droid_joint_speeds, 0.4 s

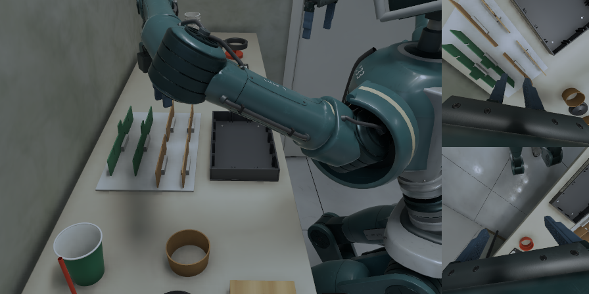R joints 146 48 -114 109 -51 97 -124, 360 -210 252, 0 0 -100, 0 100 0, 110. L joints 134 45 -125 91 -61 89 -69, 477 277 179, 0 0 -100, -97 26 0, 32. Torso joints 262. Base. Camera -107 754 573, 53 -62 -58, -76 -66 1

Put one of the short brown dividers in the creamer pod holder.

[0.00, 0.00, 0.00, 0.00, 0.00, 0.00, 0.00, 0.00, -0.20, 0.25, 0.09, 0.16, -0.25, -0.06, 1.11, 0.71, -0.001, 0.000, 0.000, 0.000]
